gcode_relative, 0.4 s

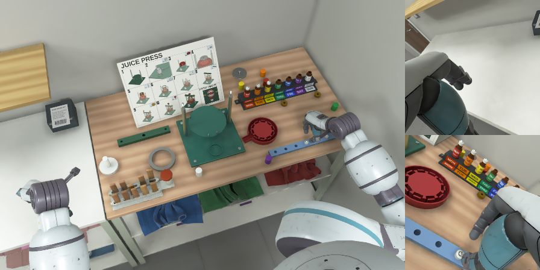R 108 -780 80, 0 0 -100, 68 -73 0, 13, tips 21 34 153, 23 82 155, 8 54 93. L 808 -33 291, 0 0 -100, -100 0 0, 119, tips 21 14 152, 30 -130 154, 6 -130 154. Base. Camera 157 163 1406, 23 -48 -84, -91 -41 -1

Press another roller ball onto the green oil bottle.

T1 G91 G1 X-1.2 Y-0.8 Z-34.9
